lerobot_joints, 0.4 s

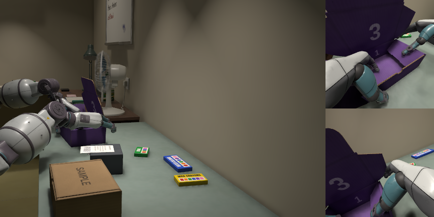R joints 25 36 -18 124 -3 -49 104, 690 -203 78, 61 57 -55, 73 -68 9, 114, tips 17 -9 152, 29 119 156, 6 130 155. L joints 60 32 -47 108 51 -68 34, 650 -14 27, -25 -32 -91, -89 44 9, 52, tips 22 -8 153, 22 -106 154, 8 -54 91. Torso joints 446. Base. Camera 10 -1364 416, 67 72 -18, 74 -67 4
{"right_j1.pos": 25.2, "right_j2.pos": 35.7, "right_j3.pos": -17.5, "right_j4.pos": 123.7, "right_j5.pos": -3.0, "right_j6.pos": -49.1, "right_j7.pos": 103.7, "right_grip.pos": 96, "right_thumb_x.pos": 16.6, "right_thumb_y.pos": -9.5, "right_thumb_z.pos": 151.5, "right_index_x.pos": 29.1, "right_index_y.pos": 119.2, "right_index_z.pos": 155.9, "right_middle_x.pos": 6.0, "right_middle_y.pos": 130.0, "right_middle_z.pos": 154.5, "left_j1.pos": 60.3, "left_j2.pos": 32.3, "left_j3.pos": -46.8, "left_j4.pos": 108.1, "left_j5.pos": 51.3, "left_j6.pos": -68.0, "left_j7.pos": 33.9, "left_grip.pos": 44, "left_thumb_x.pos": 21.9, "left_thumb_y.pos": -7.6, "left_thumb_z.pos": 153.3, "left_index_x.pos": 22.2, "left_index_y.pos": -105.8, "left_index_z.pos": 154.1, "left_middle_x.pos": 8.4, "left_middle_y.pos": -54.4, "left_middle_z.pos": 91.5, "t1.pos": 446.0, "forward.pos": 0.0, "left.pos": 0.0, "turn_left.pos": 0.0}

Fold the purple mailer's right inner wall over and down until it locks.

{"right_j1.pos": 29.7, "right_j2.pos": 28.7, "right_j3.pos": -22.1, "right_j4.pos": 124.9, "right_j5.pos": -17.0, "right_j6.pos": -70.9, "right_j7.pos": 99.2, "right_grip.pos": 93, "right_thumb_x.pos": 15.0, "right_thumb_y.pos": -7.0, "right_thumb_z.pos": 151.6, "right_index_x.pos": 29.8, "right_index_y.pos": 122.2, "right_index_z.pos": 155.6, "right_middle_x.pos": 5.9, "right_middle_y.pos": 129.6, "right_middle_z.pos": 154.0, "left_j1.pos": 61.0, "left_j2.pos": 31.5, "left_j3.pos": -47.7, "left_j4.pos": 106.2, "left_j5.pos": 52.6, "left_j6.pos": -69.8, "left_j7.pos": 33.5, "left_grip.pos": 42, "left_thumb_x.pos": 21.6, "left_thumb_y.pos": -9.2, "left_thumb_z.pos": 153.5, "left_index_x.pos": 21.2, "left_index_y.pos": -105.0, "left_index_z.pos": 154.5, "left_middle_x.pos": 8.4, "left_middle_y.pos": -54.4, "left_middle_z.pos": 91.6, "t1.pos": 444.7, "forward.pos": 0.0, "left.pos": 0.0, "turn_left.pos": 0.0}
